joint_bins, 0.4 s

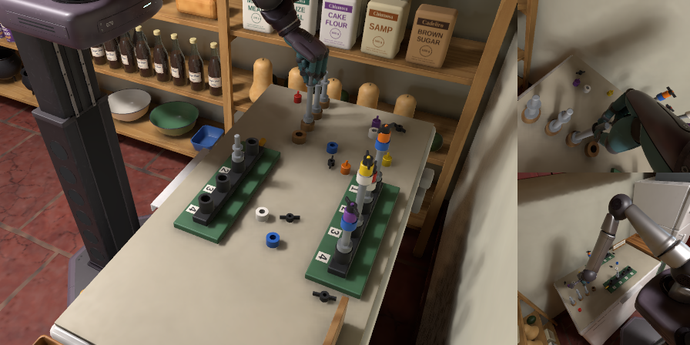R joints -8 64 37 106 57 -49 -51, 497 273 163, 3 0 -100, 100 5 3, 1, tips 15 34 124, 17 56 125, 6 44 71, -10 40 63, -21 39 57. Torso joints 931. Base. Camera 870 -681 739, -36 66 -66, 88 48 0

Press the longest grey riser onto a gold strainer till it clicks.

143 95 138 143 154 138 106 0 128 128 128 128 128 128 128 128 125 128 128 125 128 128 127 128 128 128 128
